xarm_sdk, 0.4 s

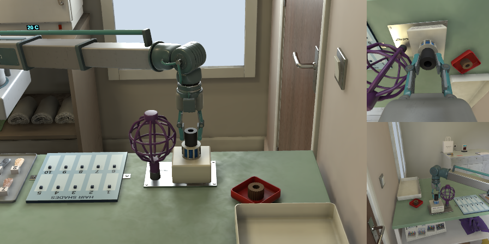R 825 -551 136, 0 0 -100, 100 -3 0, 34. Camera 861 -1924 899, -4 88 -47, 100 2 -3
arm.set_servo_cartesian([824.9, -550.6, 135.8, -179.9, -0.1, 88.2])
arm.set_gripper_position(305)

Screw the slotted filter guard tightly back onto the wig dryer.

arm.set_servo_cartesian([824.9, -550.5, 135.7, -179.9, -0.1, 34.7])
arm.set_gripper_position(0)
